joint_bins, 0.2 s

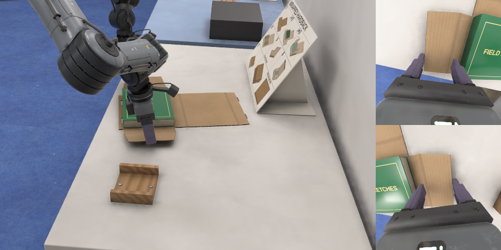R joints 20 64 -57 122 -58 -43 -44, 315 -270 884, 19 6 -98, -22 -97 -11, 67. L joints 83 24 -126 109 -43 -24 -30, 376 83 884, 13 -15 -98, -29 -95 11, 67. Torso joints 547. Base. Camera -35 -1338 1577, 34 79 -51, 92 -38 4

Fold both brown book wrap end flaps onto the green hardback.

121 134 127 135 149 121 119 181 124 136 131 136 136 113 121 179 128 128 128 128
